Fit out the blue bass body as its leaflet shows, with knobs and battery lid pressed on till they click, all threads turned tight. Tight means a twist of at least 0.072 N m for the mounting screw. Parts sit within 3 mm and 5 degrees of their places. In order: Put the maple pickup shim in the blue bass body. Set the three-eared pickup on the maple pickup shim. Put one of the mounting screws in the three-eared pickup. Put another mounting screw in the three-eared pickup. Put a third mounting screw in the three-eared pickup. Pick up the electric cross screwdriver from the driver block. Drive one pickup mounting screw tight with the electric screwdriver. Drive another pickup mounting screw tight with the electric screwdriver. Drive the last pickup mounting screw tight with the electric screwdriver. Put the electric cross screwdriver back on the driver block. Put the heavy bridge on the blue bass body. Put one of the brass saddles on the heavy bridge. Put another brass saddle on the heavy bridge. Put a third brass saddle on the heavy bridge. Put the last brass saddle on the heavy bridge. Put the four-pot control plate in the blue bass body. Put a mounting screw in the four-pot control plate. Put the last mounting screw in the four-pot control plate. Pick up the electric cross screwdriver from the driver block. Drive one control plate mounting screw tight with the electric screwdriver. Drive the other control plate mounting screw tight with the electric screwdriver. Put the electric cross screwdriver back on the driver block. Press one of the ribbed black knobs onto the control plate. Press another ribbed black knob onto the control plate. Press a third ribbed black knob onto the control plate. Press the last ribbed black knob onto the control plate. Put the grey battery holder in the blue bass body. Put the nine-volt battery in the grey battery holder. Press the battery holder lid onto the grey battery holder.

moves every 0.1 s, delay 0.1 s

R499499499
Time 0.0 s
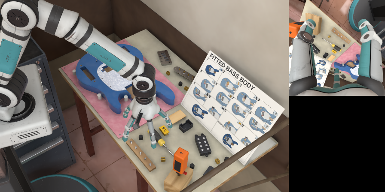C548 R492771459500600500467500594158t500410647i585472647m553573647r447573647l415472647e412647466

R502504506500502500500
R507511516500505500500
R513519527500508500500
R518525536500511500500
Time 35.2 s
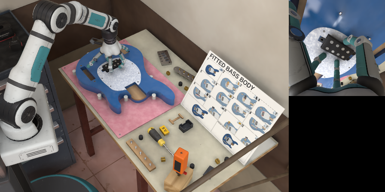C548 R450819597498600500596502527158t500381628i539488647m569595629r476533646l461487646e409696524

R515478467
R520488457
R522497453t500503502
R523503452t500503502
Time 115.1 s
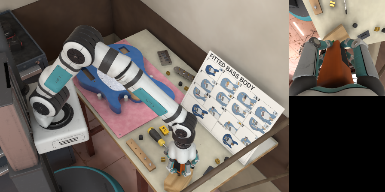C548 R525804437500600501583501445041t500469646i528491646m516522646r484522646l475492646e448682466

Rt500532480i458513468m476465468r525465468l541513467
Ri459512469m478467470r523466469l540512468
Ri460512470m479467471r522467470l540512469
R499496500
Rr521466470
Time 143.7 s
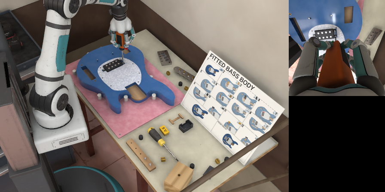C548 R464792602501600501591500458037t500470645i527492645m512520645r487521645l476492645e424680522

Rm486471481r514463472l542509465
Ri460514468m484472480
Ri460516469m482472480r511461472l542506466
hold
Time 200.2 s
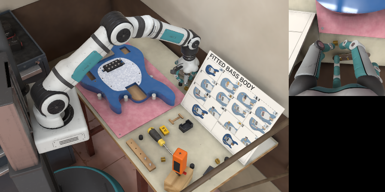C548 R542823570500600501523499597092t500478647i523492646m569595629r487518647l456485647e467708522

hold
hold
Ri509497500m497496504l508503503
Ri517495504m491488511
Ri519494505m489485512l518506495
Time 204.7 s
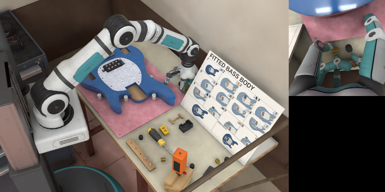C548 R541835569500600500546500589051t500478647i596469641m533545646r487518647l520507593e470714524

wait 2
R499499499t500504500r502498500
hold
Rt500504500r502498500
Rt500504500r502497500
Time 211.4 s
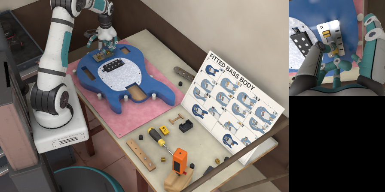C548 R441819621495600496553506584049t500482646i596469641m533545646r486519649l520507593e422696545

Rr500500499
Rr501499499
R500497499t500499501r502498498
R500488499500501501500
R501479499498504503500t500499501
R503481500494512506500t500499500
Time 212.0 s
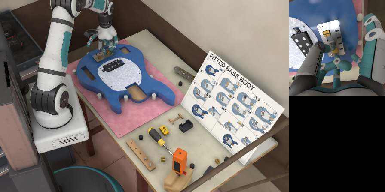C548 R442815621493600495555508583048t500481647i596469641m533545646r488517647l520507593e422695543

R506489501489521510500
R508497501486524512500
R508500501486523510500
R504500500491514506500
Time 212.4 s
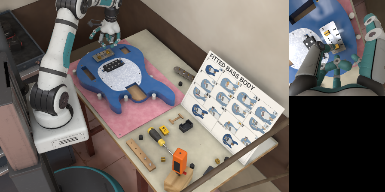C548 R444812622474595482576531557048t500480646i596469641m533545646r488517647l520507593e429704549

hold
hold
hold
Ri493502504m508511500r495507499l499499509
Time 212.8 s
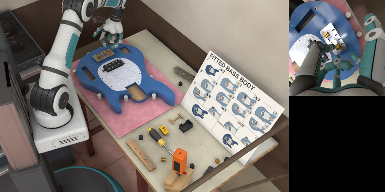C548 R444812622472594480577534553048t500480646i596469641m533545646r488517647l520507593e430705550

Ri486504506l495498514
Ri481506508m512516498r495507499l493498515
Ri481506507m512516496r493509500l492498515
Ri480506505m512516496l491497515
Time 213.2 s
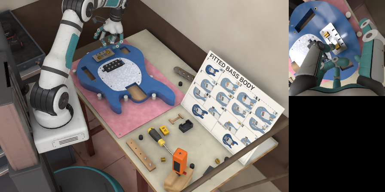C548 R444812622472594480577534553065t500480646i581474647m542558646r483524646l515505607e430705550

Ri480506504m511516494r496505501l490497514
Ri480507502m511515493l489496514
Ri480507501m509513493l488496513
Ri480507499m507509495l487496512
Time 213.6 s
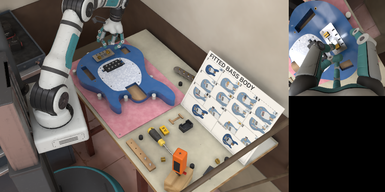C548 R444812622472594480577534553086t500480646i558481652m556577639r479530647l504501625e430705550

Ri480506498m505506497l486495511
Ri481506497m504505498l485495510
Ri482506496m503505498l488496509
Rt500509500i486505496m503505497l491497507
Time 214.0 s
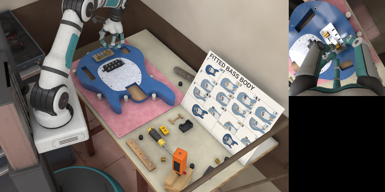C548 R444812622472594480577534553093t500480646i534489650m563586635r479530647l487496638e430705550

Rt500522491m503505497l493498505
Rt500528482i496501499m504505497l494498505
Rt500530473m503505497
Rt500524474m503504497
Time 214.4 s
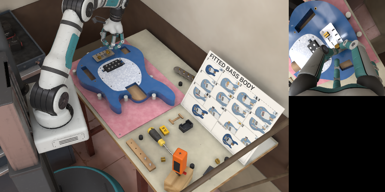C548 R444812622472594480577534553088t500505634i524492647m567592632r479530647l478493646e430705550

Rt500519477
Rt500511485m501501499
Rt500505488
Rt500501491
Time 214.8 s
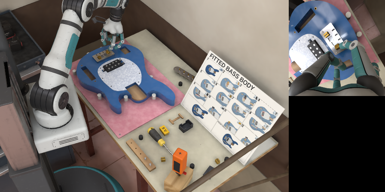C548 R444812622472594480577534553106t500528606i523492647m569595629r479530647l477492647e430705550

hold
hold
R499506498t500499500
R499514498t500499500
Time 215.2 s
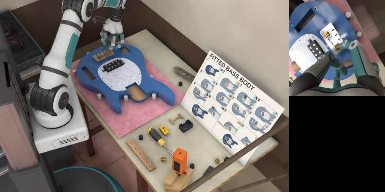C548 R444813622472594480577534553106t500528600i523492647m569595629r479530647l477492647e430705550

R499516499t500499499
R500513499t500500498
R499509498t500500499
R499506498t500501501
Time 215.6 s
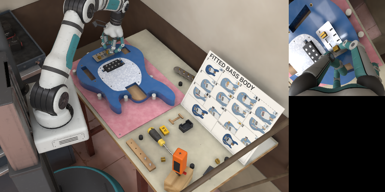C548 R444820622472594480577535553105t500527598i523492647m569595629r479530647l477492647e431708552

R500503499
hold
hold
Ri500501500l499501499
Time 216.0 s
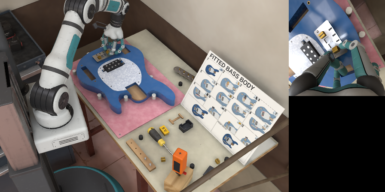C548 R444821622472594480577534553106t500528600i523492647m569595629r479530647l477492647e431709552

Rt500500501i498502500l502502500
Rt500500502
R499499498500499500500
Rt500500499
R499500499i500500501l500501501
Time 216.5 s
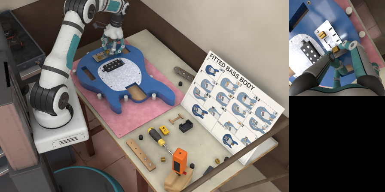C548 R444820622472594480577535554106t500528601i522493647m569595629r478530647l479493647e431709552

Ri501500501l499501501
Ri502500501
Rt500500501l498501501
Rt500500502i503500501
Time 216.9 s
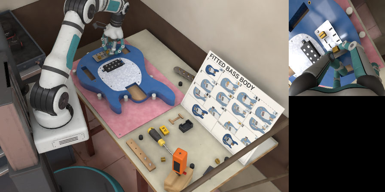C548 R444820622472594480577535554106t500528600i521493647m569595629r478530647l479493647e431709552

hold
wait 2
Rt500500499
R500499499
hold
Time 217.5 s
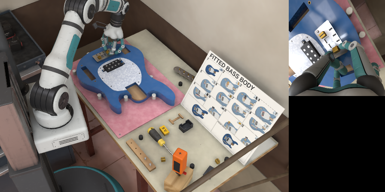C548 R444820622472594480577535554106t500529601i522493647m569595629r478530647l478493647e431709552

Rt500500501i501501501
Ri500501500
Rt500500499
Ri496501500l504500500
hold
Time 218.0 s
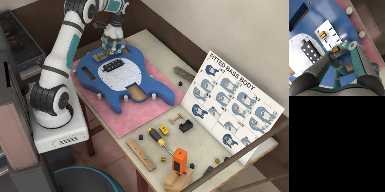C548 R445820622472594480577535554106t500529600i522493648m569595629r478530647l478494648e431709552

Ri497500500
Ri500500501l501501501
Rt500500502i499500500l502500500
Rt500500501
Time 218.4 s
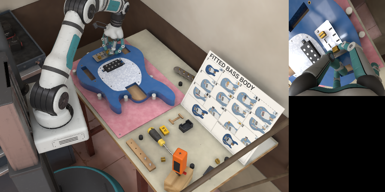C548 R445820622472594480577535554106t500529600i520493648m569595629r478530647l481493648e431709552

hold
Rt500500499
Ri500501500
Rl501500501
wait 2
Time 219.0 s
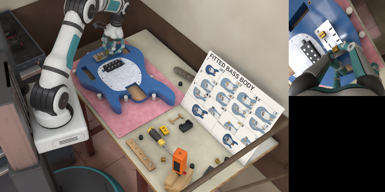C548 R445820622472594480577535554106t500529600i520493648m569595629r478530647l483493649e431709552

Rt500500501
Rt500499500
hold
Rt500500499
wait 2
Ri494502499l494500500
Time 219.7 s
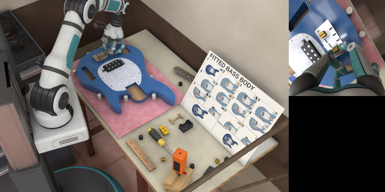C548 R445820622472594480577535554106t500528600i519494648m569595629r478530647l484493649e431709552

Ri495502500l508505496
Ri495502500l508506496
R499499498i495502500
Ri494503499
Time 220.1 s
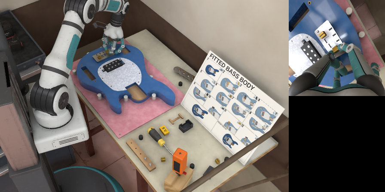C548 R444820622472594480577535554106t500528600i516495649m569595629r478530647l486497647e431709552

Ri492503497l506503497
Ri489503495l507503497
Rt500500501
hold
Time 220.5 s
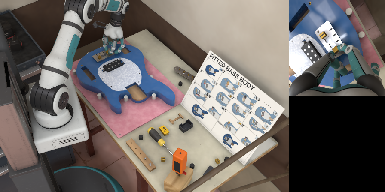C548 R444820622472594480577535554106t500529601i515496649m569595629r478530647l485498648e431709552

hold
Ri491502495l508502496
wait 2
R500498499
R500495499
R500492499
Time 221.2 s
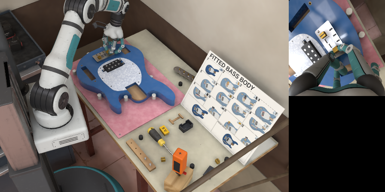C548 R444819622472594480577535554106t500528601i515496649m569595629r478530647l485498648e431708552

R500491498
R499494498t500500499
hold
R499499499i490502495
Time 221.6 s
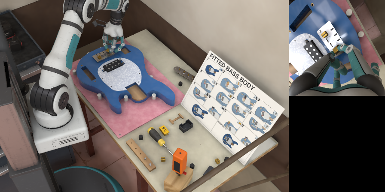C548 R444817622472594480577534554106t500529600i515497648m569595629r478530647l485499647e430707551

hold
Rt500500501
Ri490502495
hold
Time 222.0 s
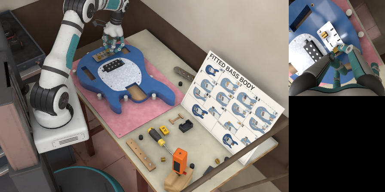C548 R444817622472594480577534554106t500528601i515497648m569595629r478530647l485499648e430707551

hold
hold
R499499499501500499500
R499498498502500497500
R498497498504500495500
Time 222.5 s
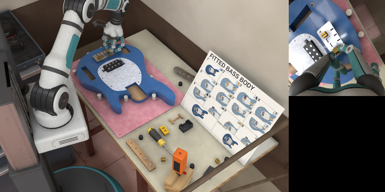C548 R444817622473594481577533554106t500529601i515497648m569595629r478530647l485499647e430706551

R498497498506500493500
R497497497507500491500
R496496497508500489500
R496496497509500487500
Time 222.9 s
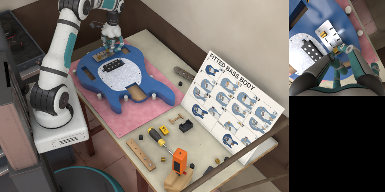C548 R444817621484598489580519557106t500529601i515497648m569595629r478530647l485499647e425698546

R496497497510500486500
R496497497510500485500
R496497497510500485500
R496497496510500485500
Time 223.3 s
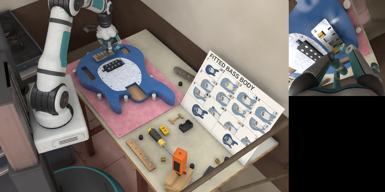C548 R443816621509599506581490557106t500528601i515497648m569595629r478530647l485499647e418690539

R496497496510500485500
R496497497510500486500
R496498497509500488500
R497499497507500490500
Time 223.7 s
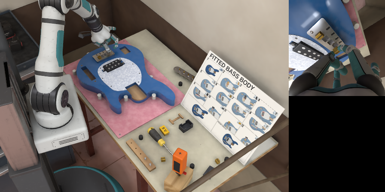C548 R442815620527595518577467554106t500529601i515497648m569595629r478530647l485499648e412686535

R498498498506500492500
R499498498504500495500
R499499499503500497500
R499499499
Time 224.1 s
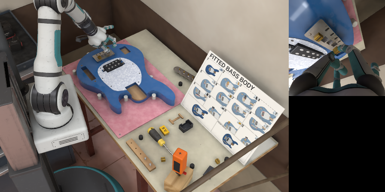C548 R442815620537589526573455551106t500528601i515497648m569595629r478530647l485499648e410685534

hold
hold
hold
hold
hold
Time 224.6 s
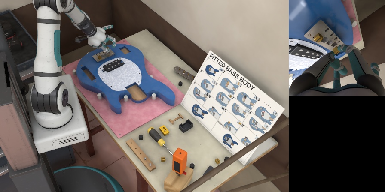C548 R441815620537589526573455551106t500529601i515497648m569595629r478530647l485499648e410685534

R501500499
hold
hold
hold
hold
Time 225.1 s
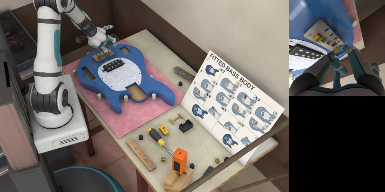C548 R442815620537589526573455551106t500529601i515497648m569595629r478530647l485499648e410685534

hold
hold
hold
hold
R508499503
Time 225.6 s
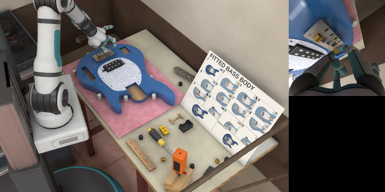C548 R442815620537589526573455551106t500529601i515497648m569595629r478530647l485499648e410685534

R515500508
R519501511
R518502512
R515505509
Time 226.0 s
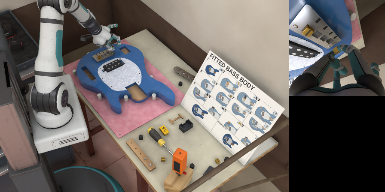C548 R449816625537589526573455551106t500529601i515497648m569595629r478530647l485499648e414688537

R510508506
R505509503
R501509500
R499507499
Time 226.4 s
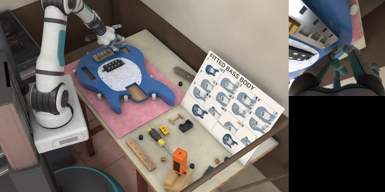C548 R452821627537589526573455551106t500529601i515497648m569595629r478530647l485499648e415691541

R499504498
hold
hold
R500499499
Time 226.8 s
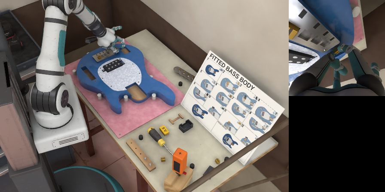C548 R452821627537589526573455551106t500528601i515497648m569595629r478530647l485499648e415691541

hold
hold
Rt500499499i505498500l495498500
hold
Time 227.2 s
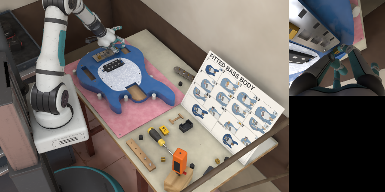C548 R452821627537589526573455551106t500528600i515497648m569595629r478530647l484499648e415691541

Ri505498500l495498500
Ri505498500l495498500
Ri505497500l495497500
Rl497496500
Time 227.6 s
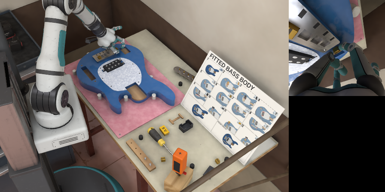C548 R452821627537589526573455551105t500528600i522494648m569595629r478530647l478496647e415691541

Ri502498499
Rl500498499
hold
hold
R500488499499500501500
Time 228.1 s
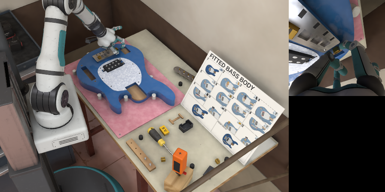C548 R452821627537589526573455551105t500528600i523493647m569595629r478530647l477493646e415691541

R500479500498499503500l499499500
R503481501495499507500
R505489501491499511500
R505493502489499514500
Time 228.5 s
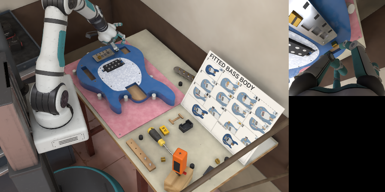C548 R453815627527594519576467555106t500528600i523493647m569595629r478530647l477492646e418690539

R505494503487498517500
R506496503485497520500
R504498503489497517500
R501499501495499508500
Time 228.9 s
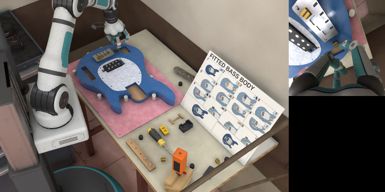C548 R455814628501600501579498561105t500528600i523493647m569595629r478530647l476492646e425698545

hold
hold
hold
hold
